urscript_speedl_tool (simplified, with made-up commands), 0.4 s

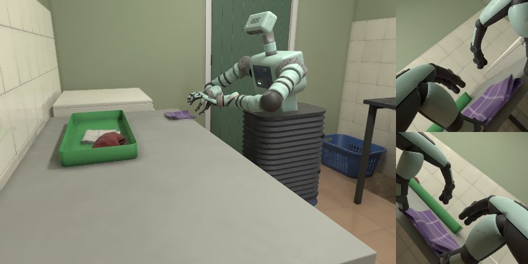R -26 300 1579, -54 67 -52, -48 -75 -46, 60, tips 12 3 104, 18 76 105, 3 76 105. L -10 301 1502, -74 67 8, 66 75 -7, 59, tips 12 -4 105, 18 -75 105, 3 -75 106. Base. Camera 346, 0 28 96, 100 0 0

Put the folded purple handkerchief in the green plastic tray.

right: speedl(in_tool([0.015, -0.001, -0.037, -0.10, 0.01, 0.02]), a=5)
right: rq_move(64)
right: set_thumb([0.000, 0.000, 0.000])
right: set_index([0.000, 0.000, 0.000])
right: set_middle([0.000, 0.000, 0.000])
left: speedl(in_tool([0.013, 0.001, -0.039, 0.10, -0.01, 0.01]), a=5)
left: rq_move(68)
left: set_thumb([0.000, 0.000, 0.000])
left: set_index([0.000, 0.000, 0.000])
left: set_middle([0.000, 0.000, 0.000])
set_base([0.000, 0.000, 0.000])
